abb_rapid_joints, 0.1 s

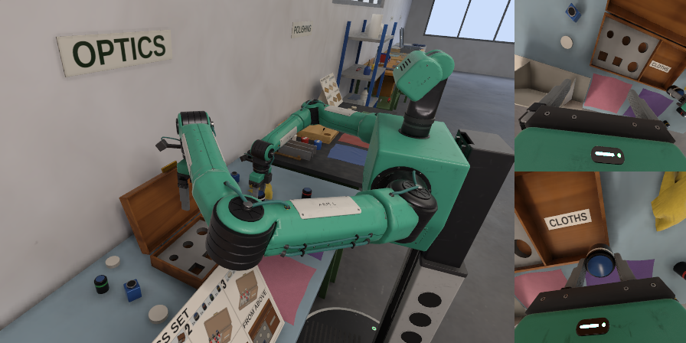R joints 84 39 -100 110 -99 79 -98, 527 -143 120, 1 0 -100, -15 -99 0, 53. L joints 102 46 -90 98 -81 97 -127, 599 242 336, 0 0 -100, 0 -100 0, 110. Torso joints 677. Base. Camera 226 898 829, 25 -84 -48, -95 -32 6
T_ROB_R: MoveAbsJ [84.5,38.5,-99.7,110.0,-99.4,79.0,-98.4], vmax, fine, tool0;
T_ROB_R: g_MoveTo 53.2;
T_ROB_L: MoveAbsJ [101.9,45.8,-90.0,98.1,-80.7,97.1,-127.1], vmax, fine, tool0;
T_ROB_L: g_MoveTo 110.0;
Set_torso [677.3];
Set_base [0.0,0.0,0.0];

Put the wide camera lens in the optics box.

T_ROB_R: MoveAbsJ [85.0,31.7,-99.5,105.5,-98.4,79.2,-96.2], vmax, fine, tool0;
T_ROB_R: g_MoveTo 43.2;
T_ROB_L: MoveAbsJ [102.0,45.8,-90.0,98.1,-80.6,97.2,-127.1], vmax, fine, tool0;
Set_torso [676.3];
